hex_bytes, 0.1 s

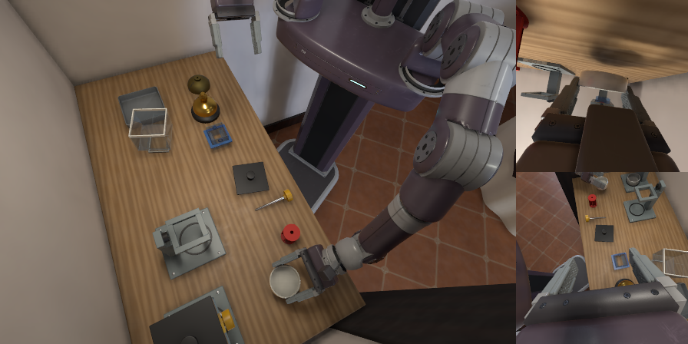R -19 452 572, 17 73 -66, -92 -11 -37, 94. L 116 699 42, -78 55 -30, 36 0 -93, 79. Base. Camera 757, 6 89 45, 100 -7 0

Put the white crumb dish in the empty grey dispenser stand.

80080080080080080000074C71680B80086C8053F2800800800
